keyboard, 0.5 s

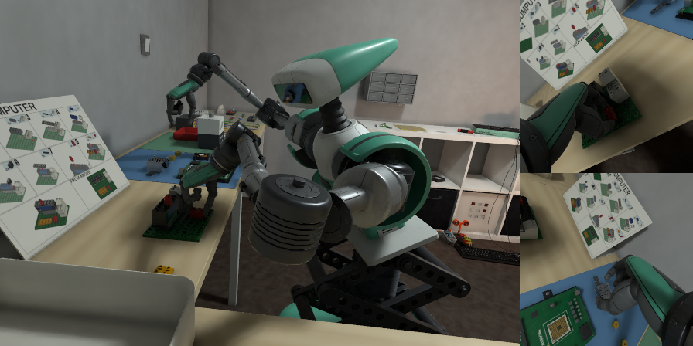R -246 191 1060, 1 100 0, -84 1 -54, 25, tips 15 19 124, 15 74 125, 6 44 74, -10 40 66, -21 39 60. L -132 349 736, -1 100 2, 100 2 -10, 13, tips 14 -29 124, 15 -68 125, 7 -44 63, -10 -43 56, -22 -42 51. Base. Camera 379, 2 31 95, 100 -6 0

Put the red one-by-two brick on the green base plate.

R> x1 L> a1 f7 x12
